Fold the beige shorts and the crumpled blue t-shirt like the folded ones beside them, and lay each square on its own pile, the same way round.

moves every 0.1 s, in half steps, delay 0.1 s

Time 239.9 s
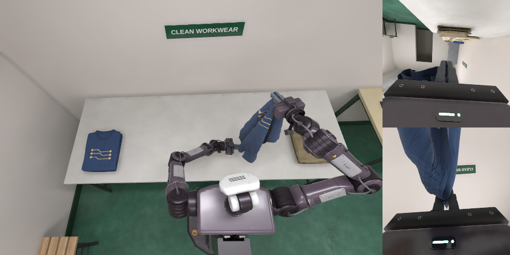C564 R582684378475534591404499474008e654699287 L579841374598521500500500600004e467775330

B493461500
B494464500
B494468500
B495472500
B496477500
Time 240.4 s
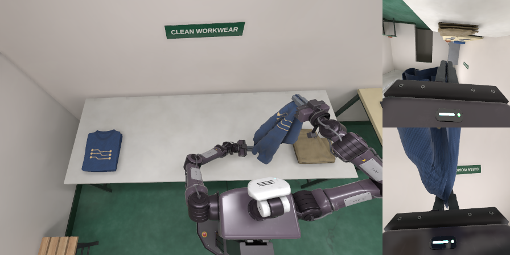C564 R603684374475534591404499474008e675699283 L600841371598521500500500600004e488775326

B496481500
B497485500
B498489500
B499494500
hold
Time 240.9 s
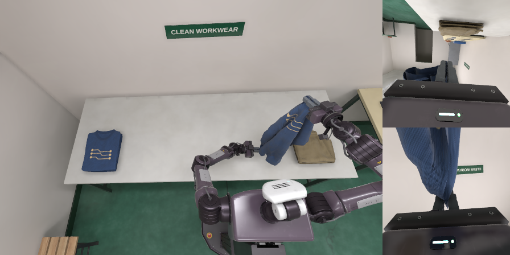C564 R613684372475534591404499474008e685699281 L610841369598521500500500600004e498775324

hold
hold
hold
hold
hold
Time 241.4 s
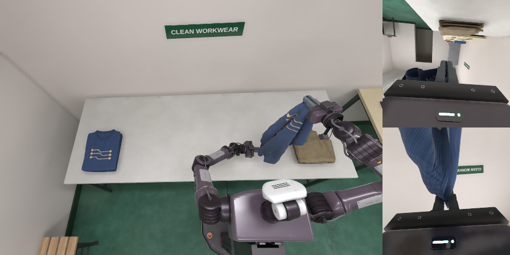C564 R613684373475534591404499474008e685699281 L610841369598521500500500600004e499775324

hold
hold
hold
hold
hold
